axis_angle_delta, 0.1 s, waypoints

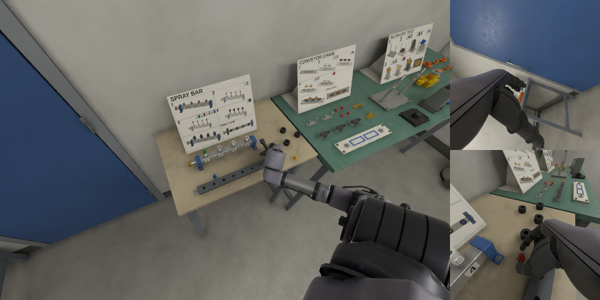R 348 -585 879, 53 -8 -84, -35 -93 -13, 14, tips 14 26 125, 22 67 126, 5 44 74, -11 40 66, -27 38 59. L 503 376 930, 42 55 -72, -89 9 -45, 96, tips 15 12 123, 26 -105 124, 5 -106 125, -16 -106 122, -40 -102 103. Base. Head -53 56. Camera 203 -57 1655, 34 -44 -83, -80 -60 0

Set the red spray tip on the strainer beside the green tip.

right position: -0.1 0.0 -0.2; rotation: -0.40 -0.14 -0.90 0.1; gripper: 1.4; thumb: 0.0 0.0 0.0; index: 0.0 0.0 0.0; middle: 0.0 0.0 0.0; ring: 0.0 0.0 0.0; little: 0.0 0.0 0.0
left position: 0.0 0.0 0.0
base: 0.0 0.0 0.0
